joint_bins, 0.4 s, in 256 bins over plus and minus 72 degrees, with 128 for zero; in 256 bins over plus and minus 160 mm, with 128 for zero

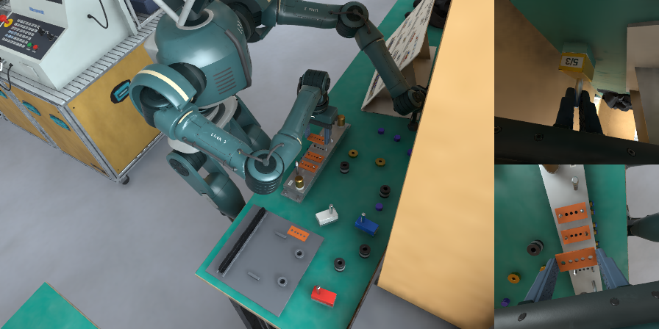R joints 73 10 -86 105 -106 96 7, 344 37 113, 0 -1 -100, -100 6 0, 56. L joints 79 24 -119 58 -143 81 123, 635 379 61, 39 79 -47, -90 44 0, 9. Torso joints 391. Base. Camera 670 -676 961, -43 48 -76, 86 49 -17

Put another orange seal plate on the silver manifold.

123 122 121 119 121 122 128 109 128 128 128 128 128 128 128 1 128 128 128 128
